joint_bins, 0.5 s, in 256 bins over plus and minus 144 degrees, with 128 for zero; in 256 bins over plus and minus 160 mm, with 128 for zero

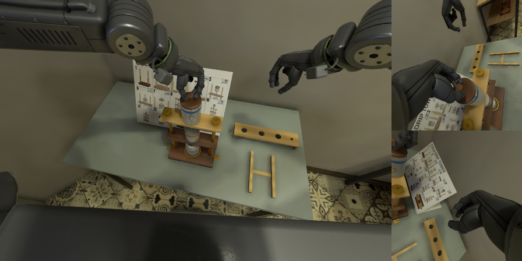R joints 132 67 -121 130 83 -57 42, 448 -196 382, 0 0 -100, 91 42 0, 14, tips 13 26 104, 20 53 105, 5 52 105, -9 34 55, -18 33 50. L joints 116 42 -105 125 91 -50 34, 417 31 372, -7 0 -100, -60 80 4, 14, tips 12 -25 105, 20 -51 105, 5 -53 105, -9 -36 47, -19 -35 43. Torso joints 764. Base. Head 3 59. Camera 122 3 679, 52 3 -85, 5 -100 0

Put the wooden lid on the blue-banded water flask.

128 128 128 128 128 128 128 42 128 128 128 128 128 128 128 128 128 128 128 128 128 128 128 131 130 131 127 133 125 126 171 128 144 128 128 110 128 128 111 129 128 130 133 128 129 132 128 128 128 128 128 128
